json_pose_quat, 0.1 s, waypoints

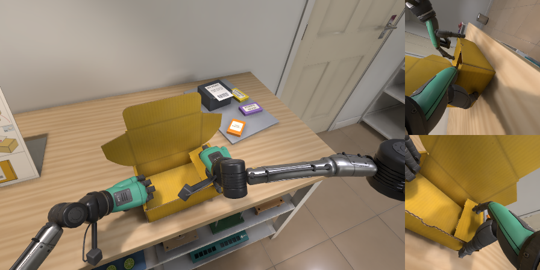R 506 -97 81, 16 -18 -97, 99 2 16, 96, tips 15 -12 123, 23 106 124, 6 106 125, -9 40 66, -21 39 59. L 528 116 25, 50 -18 -85, 5 98 -18, 4, tips 17 -39 122, 20 -58 124, 5 -58 124, -13 -59 121, -28 -61 109. Base. Camera 183 71 614, 64 -27 -72, -35 -94 3
{"right": {"position": [0.506, -0.097, 0.081], "rotation": [0.121, 0.700, 0.704, -0.007], "gripper": 0.096, "thumb": [0.015, -0.012, 0.123], "index": [0.023, 0.106, 0.124], "middle": [0.006, 0.106, 0.125], "ring": [-0.009, 0.040, 0.066], "little": [-0.021, 0.039, 0.059]}, "left": {"position": [0.528, 0.116, 0.025], "rotation": [0.260, 0.000, 0.961, -0.095], "gripper": 0.004, "thumb": [0.017, -0.039, 0.122], "index": [0.020, -0.058, 0.124], "middle": [0.005, -0.058, 0.124], "ring": [-0.013, -0.059, 0.121], "little": [-0.028, -0.061, 0.109]}, "base": [0.000, 0.000, 0.000]}

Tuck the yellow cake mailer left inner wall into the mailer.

{"right": {"position": [0.504, -0.100, 0.068], "rotation": [0.103, 0.701, 0.706, -0.019], "gripper": 0.088, "index": [0.024, 0.107, 0.123], "middle": [0.008, 0.096, 0.127], "ring": [-0.010, 0.040, 0.065]}, "left": {"position": [0.532, 0.114, 0.017], "rotation": [0.361, 0.007, 0.930, -0.073], "gripper": 0.000, "thumb": [0.015, -0.063, 0.111], "index": [0.020, -0.044, 0.118], "middle": [0.005, -0.047, 0.118], "ring": [-0.012, -0.056, 0.120], "little": [-0.027, -0.058, 0.108]}, "base": [0.000, 0.000, -0.001]}
